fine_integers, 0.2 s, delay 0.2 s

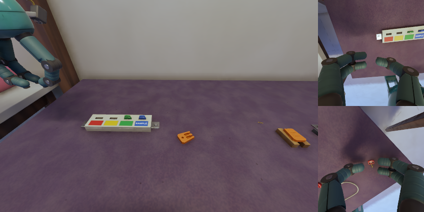R 288 -701 12, 0 1 -100, -73 -68 -1, 27, tips 0 -23 129, 12 22 131, -12 21 130. L 415 240 131, -1 0 -100, -18 -98 0, 18, tips 0 18 130, 12 -17 131, -12 -16 130. Base. Head 0 36. Camera 195 0 242, 81 0 -59, 0 -100 0
28775,-70102,1243,-28743,12430,14,2686,0,-2266,12938,1151,2152,13063,-1152,2109,13035,41546,23971,13149,31269,-2765,-140,1801,0,1847,12958,1152,-1679,13069,-1151,-1650,13036,0,0,0,8,6287

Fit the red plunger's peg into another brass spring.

28618,-69976,1193,-31299,126,-5,2691,0,-2257,12940,1152,2163,13054,-1151,2120,13026,41550,23990,13160,31269,-2765,-138,1852,0,1912,12953,1151,-1689,13061,-1152,-1610,13031,-5,7,-1,-1,6261
